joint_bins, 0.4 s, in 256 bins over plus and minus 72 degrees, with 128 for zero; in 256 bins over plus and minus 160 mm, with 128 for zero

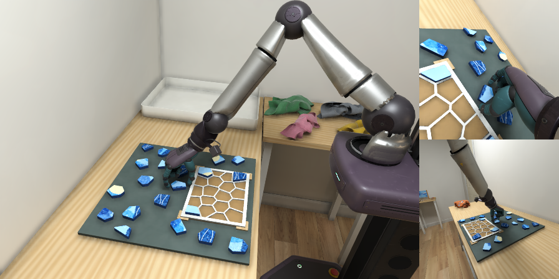R joints 29 58 32 100 32 -3 -76, 596 31 34, 0 1 -100, 90 45 0, 36, tips 15 11 124, 15 82 125, 7 44 74, -10 40 66, -22 39 60. Torso joints 722. Base. Camera 401 736 659, 12 -84 -53, -98 -18 5

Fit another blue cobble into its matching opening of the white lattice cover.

129 130 129 128 127 127 127 56 128 129 128 128 128 128 128 128 128 128 128 128 128 128 128 128 128 128 128
